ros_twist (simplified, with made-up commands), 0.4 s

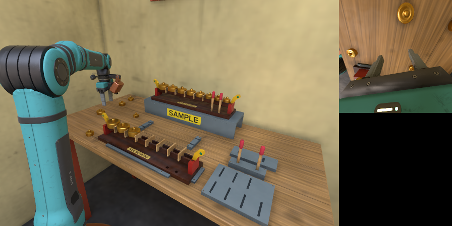R 356 562 110, 0 -1 -100, 68 74 0, 68. Base. Camera 147 -459 479, 48 78 -41, 85 -52 1

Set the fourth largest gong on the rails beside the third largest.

twist: {linear: {x: -0.056, y: 0.170, z: -0.084}, angular: {x: 0.00, y: 0.01, z: 0.20}}
gripper: {position: 0.068}
cmd_vel: {linear: {x: 0.000, y: 0.000}, angular: {z: 0.000}}
